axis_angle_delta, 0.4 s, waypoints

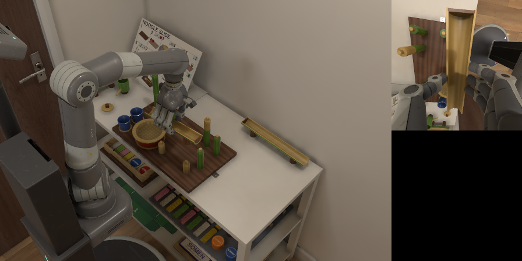R 457 28 246, -6 1 -100, -100 -8 6, 42, tips 0 -33 175, 30 32 178, 0 33 178, -30 33 178. Base. Camera -287 -853 1371, 49 50 -71, 71 -70 0

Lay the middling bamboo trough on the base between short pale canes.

position: -0.6 -0.1 -7.2; rotation: -0.06 0.03 -1.00 3.9; gripper: 2.7; thumb: 0.0 1.4 -0.4; index: 0.0 -0.9 -0.2; middle: 0.0 -1.0 -0.2; ring: 0.0 -0.9 -0.2
base: 0.0 0.0 0.0
